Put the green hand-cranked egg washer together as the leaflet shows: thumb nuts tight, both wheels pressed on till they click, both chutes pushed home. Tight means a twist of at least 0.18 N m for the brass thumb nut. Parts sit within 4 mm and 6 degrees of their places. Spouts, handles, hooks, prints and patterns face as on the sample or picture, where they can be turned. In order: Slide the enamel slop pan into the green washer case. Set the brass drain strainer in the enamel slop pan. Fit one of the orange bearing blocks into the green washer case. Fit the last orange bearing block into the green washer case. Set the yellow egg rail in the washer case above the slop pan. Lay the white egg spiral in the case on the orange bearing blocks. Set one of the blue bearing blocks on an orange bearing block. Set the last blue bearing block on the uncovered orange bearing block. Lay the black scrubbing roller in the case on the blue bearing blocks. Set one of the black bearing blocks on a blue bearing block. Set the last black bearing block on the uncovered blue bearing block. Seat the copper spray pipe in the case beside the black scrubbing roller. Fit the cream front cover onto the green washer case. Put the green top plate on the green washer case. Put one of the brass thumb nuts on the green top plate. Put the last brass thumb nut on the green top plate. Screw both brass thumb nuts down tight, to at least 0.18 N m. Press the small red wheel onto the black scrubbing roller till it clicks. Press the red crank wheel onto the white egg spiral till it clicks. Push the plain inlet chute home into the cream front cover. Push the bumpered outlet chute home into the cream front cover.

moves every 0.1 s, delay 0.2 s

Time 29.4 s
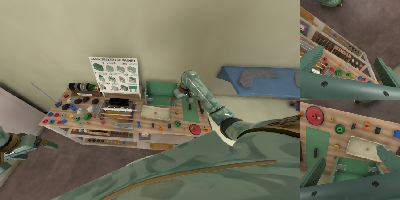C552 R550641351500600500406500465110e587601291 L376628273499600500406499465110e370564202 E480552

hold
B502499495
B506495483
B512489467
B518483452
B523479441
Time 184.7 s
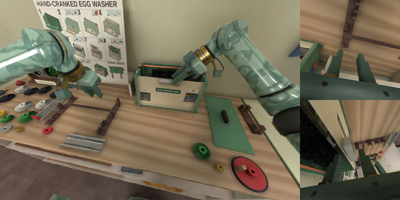C544 R526563345438578511482500402038e594554285 L442574332505596528402500518031e377540285 E511545

R553487489498501495524
R554492489499501494500
R554501488499501494500
R553512488498501493500
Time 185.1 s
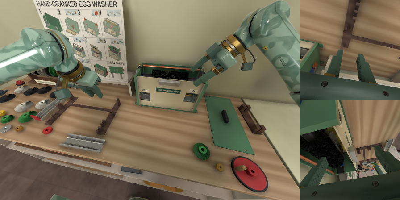C544 R547557341444582511480499402101e605547279 L442574332505596528402500518031e377540285 E511545

R550523489498501493500
R546531490498501493500
R541538491498501494500
R538542492499501494500e511522482
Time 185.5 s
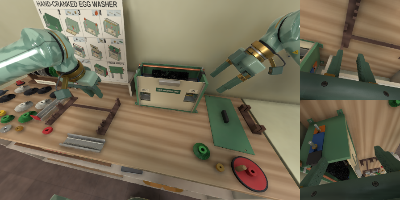C544 R569564337452587510479500402101e615547270 L442574332505596528402500518031e377540285 E511545

R536543492499501494500
R534541493499501494500
R533539493499501495500
R529535493499502495500
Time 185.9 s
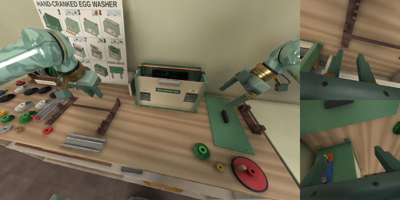C544 R585582333460591509477499403101e620555262 L442574332505596528402500518031e377540285 E511545

R524529494499501496500
R518521496499501497500
R512514498
R506508498500500498500
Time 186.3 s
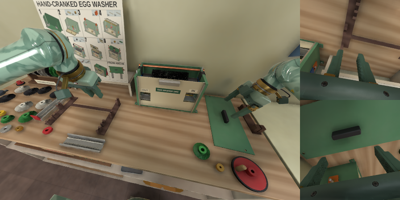C544 R597596331465593508476499403101e622561257 L442574332505596528402500518031e377540285 E511545

R503503499
hold
hold
hold
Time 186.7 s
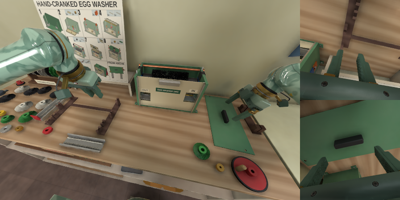C544 R599599331467594508476500403101e623562255 L442574332505596528402500518031e377540286 E511545

hold
R499506499
R498513500
R499519500
R499521500
R500520499
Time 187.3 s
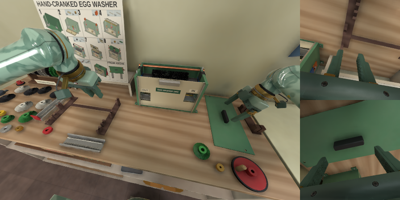C544 R599602331467594508476500403101e622564255 L442574332505596528402500518031e377540286 E511545

R500516499
R500512499
R500508500
R500504500
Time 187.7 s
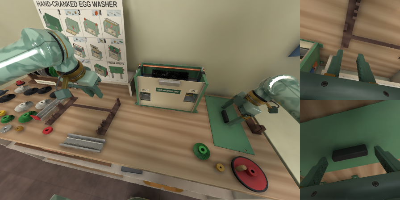C544 R599610331467594508476499403101e621568254 L442574332505596528402500518031e377540285 E511545

R500501499
hold
hold
R500499500500500500460
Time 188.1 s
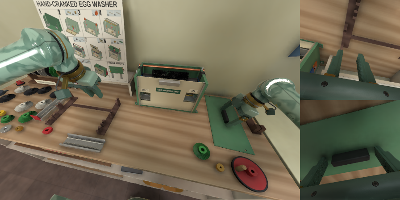C544 R599613331467594508476500403101e621569254 L442574332505596528402500518031e377540285 E511545

R500499500500500500460
R500500500500500500460
R500500499500500500490
R500498499500500500490 L499500499500500500521
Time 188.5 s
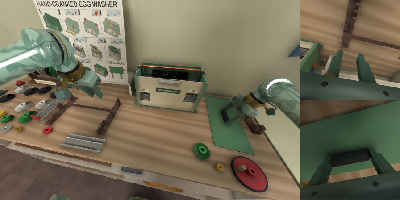C544 R599612331467594508476500403075e621569254 L442574332505596528402500518031e377540285 E511545

R500492500500500500490 L494501498
R499484499 L487502497499499500500
R496473497500503500500 L478504495498498500500
R493465495500506500500 L470507494498498500500
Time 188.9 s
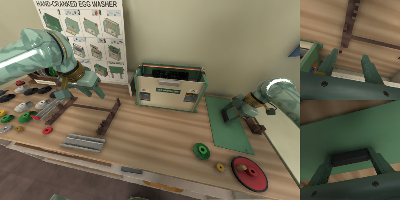C544 R599612330467594508476499403075e621568254 L441574331505596528402499518052e376540284 E511545

R487456491500511499500 L463509492497497500500
R482451488499515499500 L457510491497497500500
R479449486499517499500 L452512490496497500500
R478449485499517499500 L449512490496496501500
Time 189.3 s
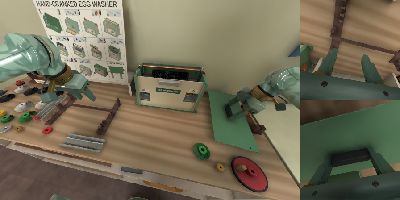C544 R596599328469595510466499406075e624562253 L429577329504597525401500515052e370540274 E511545

R478448485499517498500 L449512490496496501500
R478448485499518498500 L449512490496496501500
R476451489499518499500 L449513490496496500500
R474455495499519499500 L449512490496496500500
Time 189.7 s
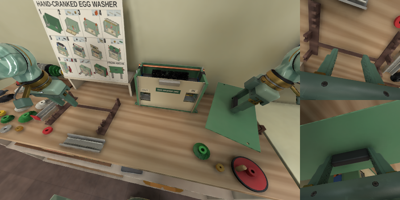C544 R587578323475596516443499418075e628551251 L409582325502598519400501509052e364538257 E511545

R470462503499519499500 L449512491496496501500
R467468510500519500500 L449513491496496501500e498500481
R465476519501518500500 L449513490496496501500
R463483526502518500500e472483533 L450512490496496501500
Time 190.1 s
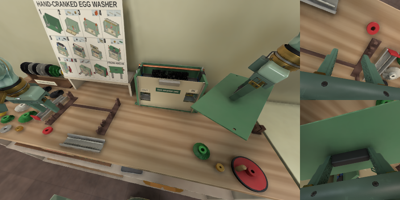C544 R576560321483596521422500438075e625537257 L387588321501599513400501504052e362535246 E511545

R461490532502518500500e467488535 L450512490496496501500
R460495537502518501500 L450512491496496501500
R460496539503518501500 L453511491496497501500
R459496539503518501500 L457510492497497500500
